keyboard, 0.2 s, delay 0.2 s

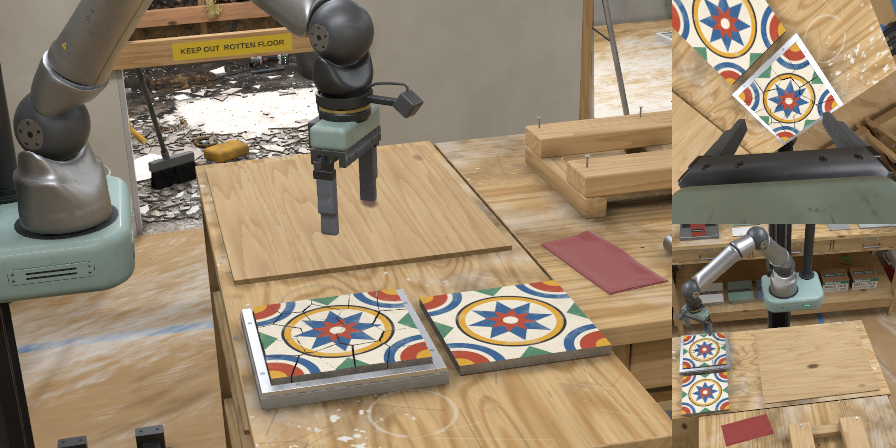R -9 517 1311, 0 100 0, -41 0 -91, 110. Base. Camera 723, -2 38 92, 100 5 0

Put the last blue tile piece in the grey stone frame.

esc
